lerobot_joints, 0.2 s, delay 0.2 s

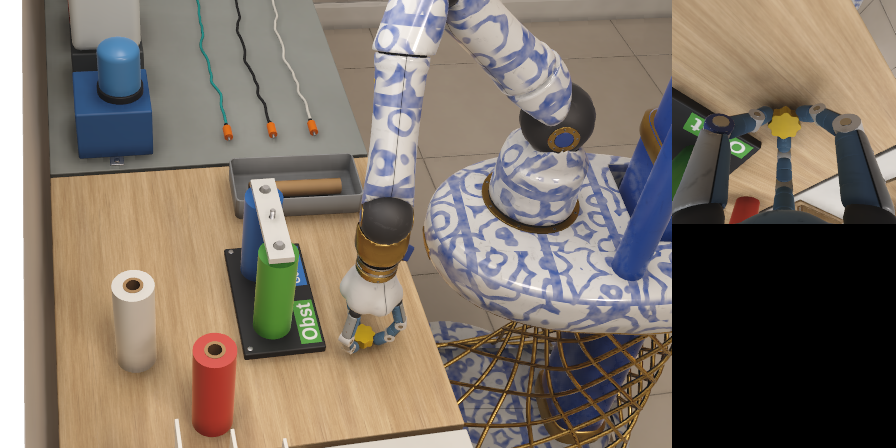R joints 3 40 43 130 -58 31 -24, 344 195 21, 1 0 -100, -35 94 0, 30, tips 0 -22 146, 21 12 146, -20 12 146. Torso joints 457. Base. Camera 597 1152 1212, -14 -70 -70, -99 9 11
{"j1.pos": 3.0, "j2.pos": 39.8, "j3.pos": 43.0, "j4.pos": 130.3, "j5.pos": -57.8, "j6.pos": 31.3, "j7.pos": -24.3, "grip.pos": 21, "thumb_x.pos": 0.0, "thumb_y.pos": -22.4, "thumb_z.pos": 145.9, "index_x.pos": 20.8, "index_y.pos": 11.8, "index_z.pos": 145.8, "middle_x.pos": -19.7, "middle_y.pos": 11.6, "middle_z.pos": 145.9, "t1.pos": 456.7, "forward.pos": 0.0, "left.pos": 0.0, "turn_left.pos": 0.0}

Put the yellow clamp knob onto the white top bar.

{"j1.pos": 15.7, "j2.pos": 33.9, "j3.pos": 58.7, "j4.pos": 130.2, "j5.pos": -47.4, "j6.pos": 40.5, "j7.pos": -46.5, "grip.pos": 10, "thumb_x.pos": 0.0, "thumb_y.pos": -16.0, "thumb_z.pos": 143.3, "index_x.pos": 14.0, "index_y.pos": 7.5, "index_z.pos": 142.9, "middle_x.pos": -12.8, "middle_y.pos": 8.0, "middle_z.pos": 143.1, "t1.pos": 456.7, "forward.pos": -0.1, "left.pos": -0.1, "turn_left.pos": 0.0}
